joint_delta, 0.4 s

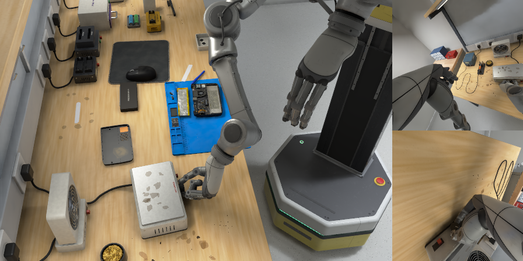R joints 58 31 -88 71 22 -60 3, 770 -220 31, 38 -77 -52, 56 64 -53, 9, tips 16 33 134, 17 67 136, 7 49 68, -11 47 60. L joints 93 42 -62 89 -114 88 -116, 669 27 433, 0 0 -100, -100 0 0, 104, tips 9 10 133, 25 -112 135, 6 -113 135, -11 -113 131. Torso joints 791. Camera 1283 233 1001, -53 -42 -73, -61 79 -1

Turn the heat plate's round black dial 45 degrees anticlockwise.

R500500500499504501496502t500499500i500501500m500500500r500500500
